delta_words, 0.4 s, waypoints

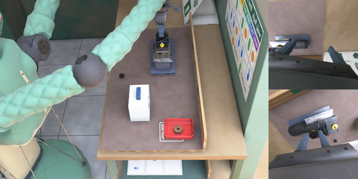R 43 935 1231, 0 100 0, -16 0 -99, 37. L -32 888 1423, 0 100 0, 31 0 95, 110. Camera 1125, -7 73 68, 100 9 0

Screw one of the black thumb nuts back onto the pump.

R up 1 ccw 53 L right 0 tipaway 0
